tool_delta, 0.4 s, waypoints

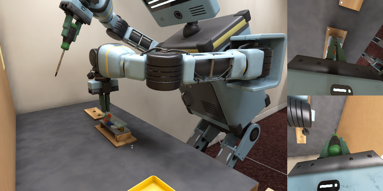R -268 -54 675, -31 91 -28, -36 -39 -85, 29. L -163 235 696, 1 100 0, 82 0 57, 8. Base. Camera 322, -1 25 97, 100 2 0

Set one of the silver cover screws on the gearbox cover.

R500500499500500500472 L500501503500500500493 B500500500
